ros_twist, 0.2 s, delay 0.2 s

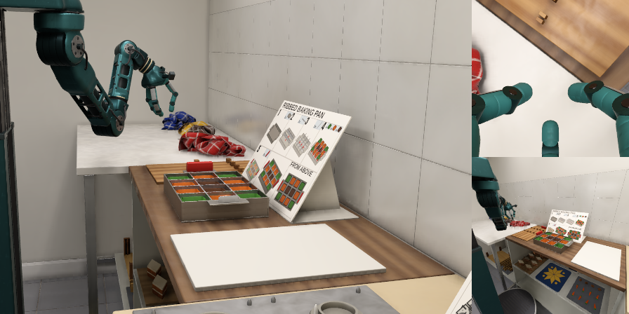R 410 325 200, 25 2 -97, -96 -8 -25, 43, tips 0 -30 153, 25 15 153, -26 15 153. Base. Camera 125 -1601 424, 27 94 -20, 96 -28 2

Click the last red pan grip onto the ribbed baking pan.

twist: {linear: {x: 0.227, y: -0.138, z: -0.059}, angular: {x: 0.10, y: 0.20, z: -0.18}}
gripper: {position: 0.043}
thumb: {thumb_x: 0.000, thumb_y: 0.000, thumb_z: 0.000}
index: {index_x: 0.000, index_y: 0.000, index_z: 0.000}
middle: {middle_x: 0.000, middle_y: 0.000, middle_z: 0.000}
cmd_vel: {linear: {x: 0.000, y: 0.000}, angular: {z: 0.00}}
